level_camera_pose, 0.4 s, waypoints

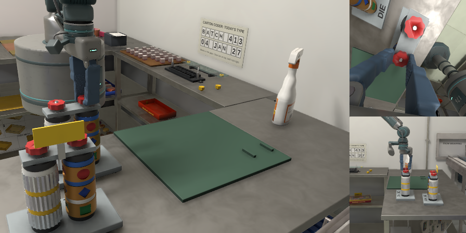R -204 284 727, 0 100 1, -67 -1 74, 32. Camera 477, 3 41 91, 100 -7 0
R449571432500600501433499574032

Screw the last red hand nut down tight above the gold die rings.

R453571432500600500528500596023
